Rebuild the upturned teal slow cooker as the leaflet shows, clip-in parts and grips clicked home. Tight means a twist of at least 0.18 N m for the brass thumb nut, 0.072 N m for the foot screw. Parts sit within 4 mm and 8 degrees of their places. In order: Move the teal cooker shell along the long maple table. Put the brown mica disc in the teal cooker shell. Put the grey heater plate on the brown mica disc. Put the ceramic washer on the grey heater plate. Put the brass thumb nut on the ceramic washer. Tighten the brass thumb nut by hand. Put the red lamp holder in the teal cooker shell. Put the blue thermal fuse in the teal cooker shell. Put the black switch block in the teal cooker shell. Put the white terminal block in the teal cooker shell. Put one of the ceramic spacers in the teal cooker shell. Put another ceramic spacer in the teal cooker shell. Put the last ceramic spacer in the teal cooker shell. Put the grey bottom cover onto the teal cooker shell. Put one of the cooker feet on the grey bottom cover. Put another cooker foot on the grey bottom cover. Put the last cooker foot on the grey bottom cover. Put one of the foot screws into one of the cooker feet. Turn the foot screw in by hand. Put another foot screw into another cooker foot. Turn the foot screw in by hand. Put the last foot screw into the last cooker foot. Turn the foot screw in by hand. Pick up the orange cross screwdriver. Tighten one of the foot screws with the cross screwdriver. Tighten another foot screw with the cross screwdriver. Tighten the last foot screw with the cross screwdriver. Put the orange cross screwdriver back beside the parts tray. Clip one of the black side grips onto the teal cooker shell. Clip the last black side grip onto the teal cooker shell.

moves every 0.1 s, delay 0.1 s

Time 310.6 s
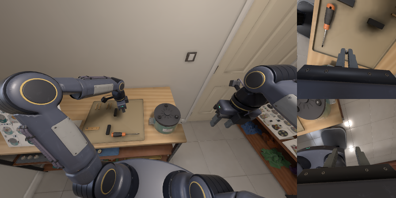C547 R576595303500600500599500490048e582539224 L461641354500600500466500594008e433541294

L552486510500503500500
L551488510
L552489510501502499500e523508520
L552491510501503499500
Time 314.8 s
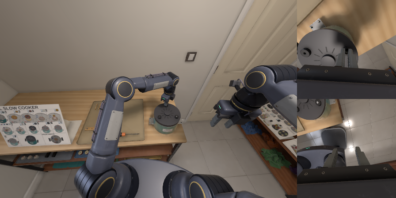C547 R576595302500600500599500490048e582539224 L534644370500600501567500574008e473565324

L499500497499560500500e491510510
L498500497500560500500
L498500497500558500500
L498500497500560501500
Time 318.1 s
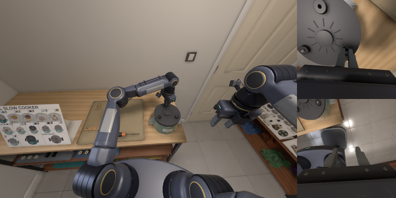C547 R576595302500600500599500490048e582539224 L534645370500600500451500587008e462593340

L500500499500500500508
hold
hold
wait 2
L500499499500495500500
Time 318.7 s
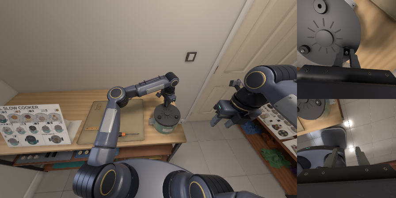C547 R576595302500600500599500490048e582539224 L534645370500600500451500587016e462593340

L500499499500475500500
L499498499500454499500e500497500
L499498499500442499500
L499499499500439500500e500497499
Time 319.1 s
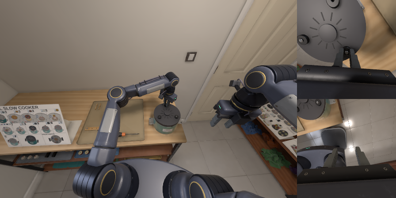C547 R576595302500600500599500490048e582539224 L534645370500600500425500566016e462593340

L500499499500441500500
L500499499500440500500
L499499499500439500500e501494498
L498499500500439500500
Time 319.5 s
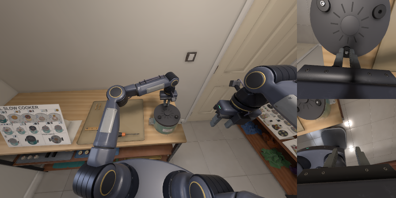C547 R576595302500600500599500490048e582539224 L535645370500600500404500472016e462589339

L498499500500440500500e501494498
L499499499500440500500
L499499498500440500500e501495498
L499499499500440500500
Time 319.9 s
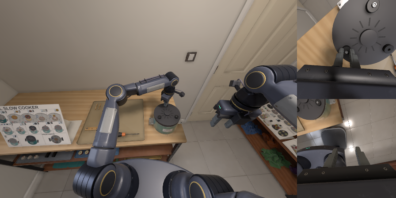C547 R576595302500600500599500490048e582539224 L534645370500600500450500413016e462587338

L500499499500441500500
L500499499500439500500e502493497
L499499499500440500500
L498499499500439500500
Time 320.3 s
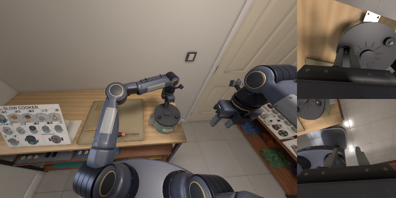C547 R576595302500600500599500490048e582539224 L534644370500600500535500406016e463584337

L499499499500441500500e502493497
L499499499500439499500
L499499499500439499500e502493497
L499499499500441500500
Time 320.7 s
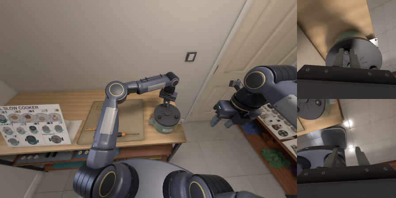C547 R576595302500600500599500490048e582539224 L534645370500600500595500468016e464581336

L500499499500441500500e504493496
L499498499500439500500
L499499499500441500500
L499499499500440500500e504493495
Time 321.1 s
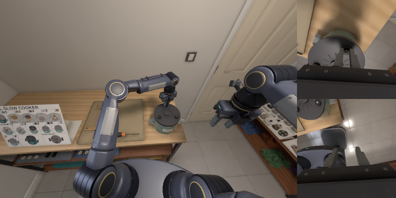C547 R576595302500600500599500490048e582539224 L534644370500600500585500553016e465577334

L499499499500441500500
L499500499500443500484
L499500499501464500500
hold
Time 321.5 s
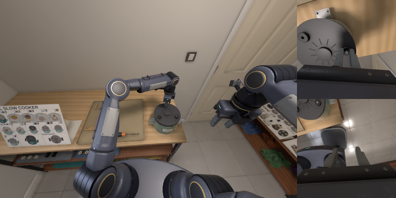C547 R576595302500600500599500490048e582539224 L534644370500600500515500599016e468573331

L499499499
hold
L500499499500500499500
L500499499500504499500
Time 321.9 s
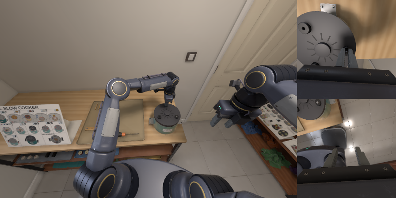C547 R576595302500600500599500490048e582539224 L534645370500600500504500600008e468572330

L500499499500524500500e497507505
L499499499500546500500
L499499499500558500500
L499499499500560500500e496510506
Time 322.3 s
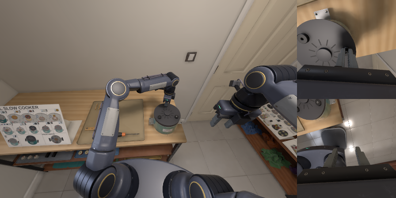C547 R576595302500600500599500490048e582539224 L534645370500600500537500593008e466574332

L499499498500560500500
L499499498499559500500e497511506
L499499498499560500500
L499499498500561500500e499512507
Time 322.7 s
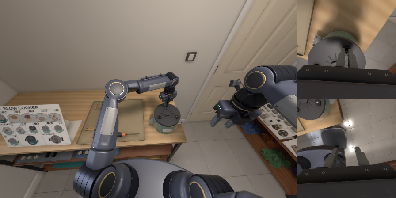C547 R576595302500600500599500490048e582539224 L534645370500600500595500531008e465578334

L499499498500561500500
L499499498500559500500
L499499498500560500500e498509504
L499499498500560500500
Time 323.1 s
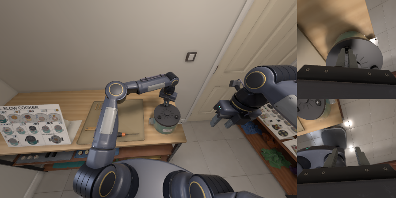C547 R576595302500600500599500490048e582539224 L534645370500600500584500445008e463582336

L499499498500559500500e499510504
L499499499500561501500
L499499499500560501500e500509503
L499499499500560500500
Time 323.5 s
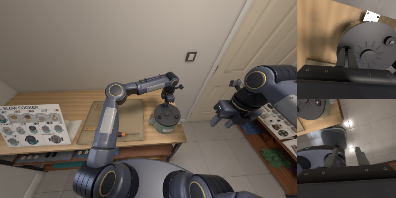C547 R576595302500600500599500490048e582539224 L534645370500600500511500401008e463585337

L499499499500559500500e498508503
L499499499500559500500
L499499499500559500500e498508502
L499499499500561500500
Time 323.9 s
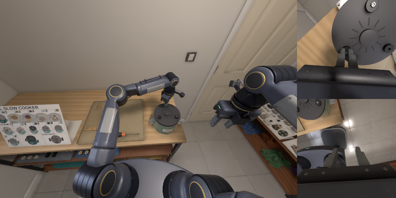C547 R576595302500600500599500490048e582539224 L534645370500600500431500427008e462589339

L499499499500560500500e499507502
L499499499500561500500
L499499499500559500500e499508502
L499499499500560500500
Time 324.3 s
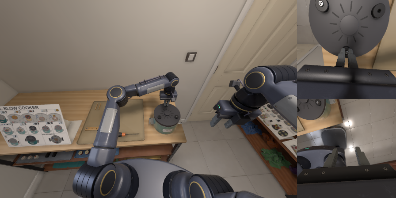C547 R576595302500600500599500490048e582539224 L534645370500600500400500508008e462591340

L499499499500561500500
L499499499500556500500e501507502
L499499499500536500500
L499499499500514499500
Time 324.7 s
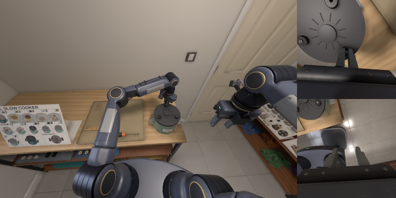C547 R576595302500600500599500490048e582539224 L534645370500600500441500581008e462594340

hold
hold
L499499499500499500510
L500499499500499500508
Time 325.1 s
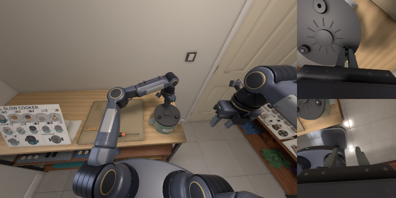C547 R576595302500600500599500490048e582539224 L534645370500600500451500587008e462594340

hold
hold
L499499499
hold
L499499499500496500500
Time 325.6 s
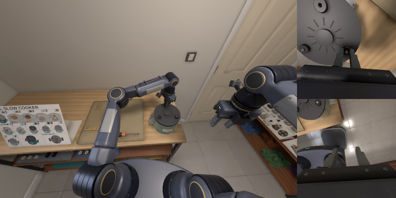C547 R576595302500600500599500490048e582539224 L534645370500600500451500587016e462594340

L499499499500476500500
L499498499500454500500e500498499
L499498499500442500500
L499499499500440500500e501497499
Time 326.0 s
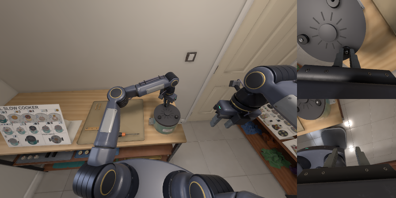C547 R576595302500600500599500490048e582539224 L534645370500600500424500565016e462593340

L499499499500440500500
L499499499500440500500
L499499499500441500500e501495499
L499499499500440500500
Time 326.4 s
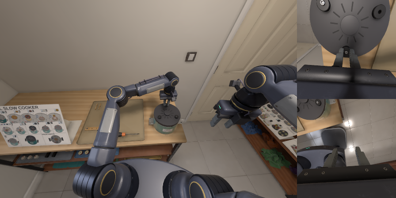C547 R576595302500600500599500490048e582539224 L534644370500600500401500483016e462591339

L499499499500439500500e501497499
L499499499500440500500
L499500499500440500500
L499499499500441500500e501494498
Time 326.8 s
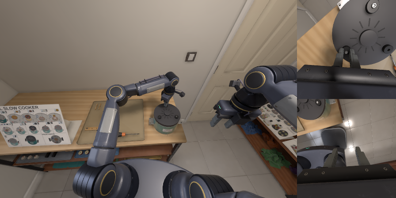C547 R576595302500600500599500490048e582539224 L534645370500600500460500408016e462588338

L499499499500440500500
L499499499500440500500
L500499499500440500500e502493497
L499499499500441500500
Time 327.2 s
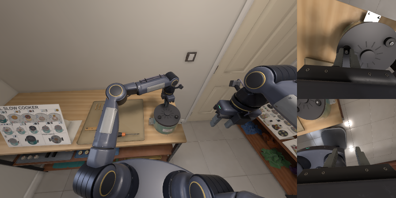C547 R576595302500600500599500490048e582539224 L534645370500600500536500407016e463585337

L499499499500439500500e501494497
L499498499500440500500
L499499499500440500500e502493497
L499499499500440500500
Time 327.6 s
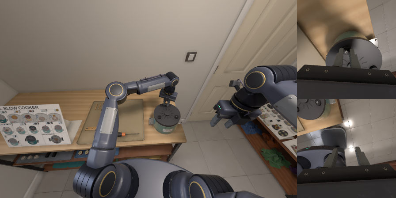C547 R576595302500600500599500490048e582539224 L534644370500600500595500468016e464582336

L499500499500439500500e502493496
L499499499501440500500
L499499499501440500500e502493496
L499498499500440499500
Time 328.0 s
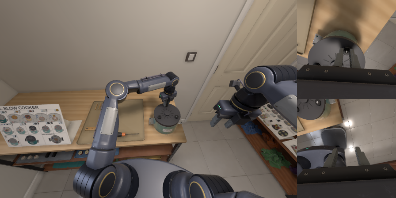C547 R576595302500600500599500490048e582539224 L534644370500600500579500562016e465578334

L499500499500440499500
L500500499500444500484
L499500499500464500500e503497498
L499499499
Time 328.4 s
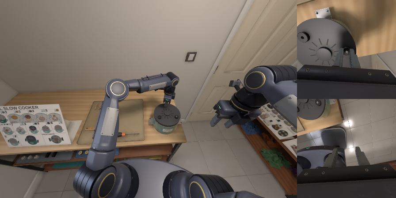C547 R576595302500600500599500490048e582539224 L534645370500600500515500599016e467574332

L499500499500498500500
hold
hold
L499499499500504500500
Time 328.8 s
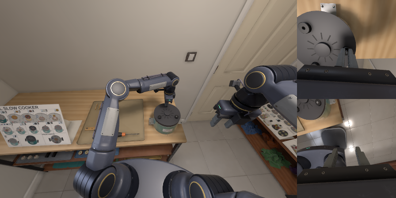C547 R576595302500600500599500490048e582539224 L534645370500600500504500600008e467575332

L499499499500524500500
L499499499500547500500
L499499499500558500500e495510506
L499499499500560500500
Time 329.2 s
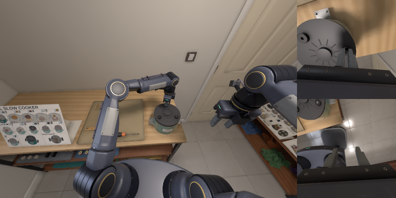C547 R576595302500600500599500490048e582539224 L534645370500600500537500593008e466576333

L499499499500560500500
L499499499500561500500e496510505
L499499499500559500500
L499499499500559500500
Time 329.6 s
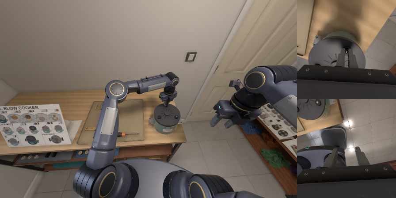C547 R576595302500600500599500490048e582539224 L534645370500600500595500530008e464580335

L499499499500560500500e498511505
L499499499500561500500
L499499499500561500500
L499499499500561500500e499509504
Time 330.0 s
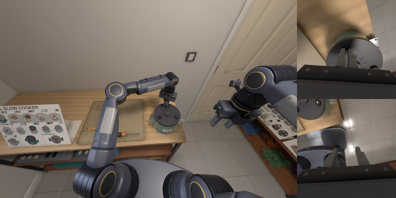C547 R576595302500600500599500490048e582539224 L534645370500600500584500446008e463583337

L499499499500560500500
L499499499500560500500
L499499499500561500500e500509503
L499499499500560500500
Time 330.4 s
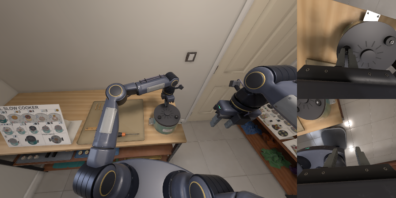C547 R576595302500600500599500490048e582539224 L534645370500600500511500401008e462586338

L499499499500560500500
L499499499500560500500e500508503
L499499499500561500500
L499499499500561500500e500508502
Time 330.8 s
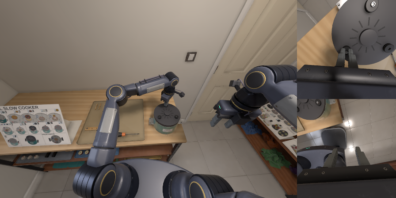C547 R576595302500600500599500490048e582539224 L534645370500600500431500428008e462590339

L499499499500561500500
L499499499500560500500e501507502
L499499499500560500500
L499499499500559499500
